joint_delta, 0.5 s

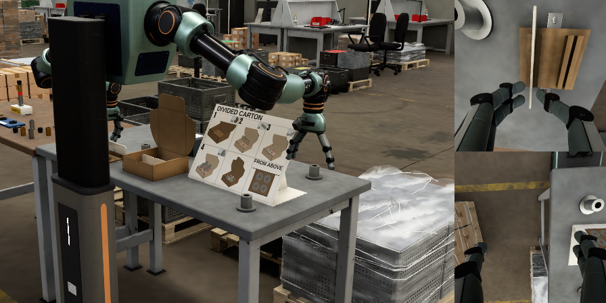R joints -11 67 109 65 -86 -73, 384 -466 1028, 0 0 -100, 0 100 0, 126, tips 0 -75 146, 12 74 147, -12 74 147. L joints -10 50 85 42 -72 -2, 382 565 896, 7 16 -98, -100 2 -7, 16, tips 0 18 146, 12 -16 147, -12 -15 147. Torso joints 875. Base. Camera -1034 -1488 1548, 69 67 -28, 70 -72 1

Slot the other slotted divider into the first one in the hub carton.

R499501500500501500500 L521459457460516473491t500497499i500502500m500503499 B500500500
